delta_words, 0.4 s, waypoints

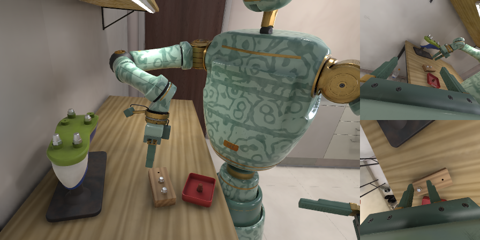R -59 376 521, -9 98 -20, -1 20 98, 34. L 235 296 223, -94 15 32, 24 -40 88, 110. Base. Camera 497, 3 41 91, 100 -8 0

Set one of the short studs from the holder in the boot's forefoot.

R right 35 down 48 away 14 tipaway 11 cw 4 tipright 5 close 1 L right 0 B500500500
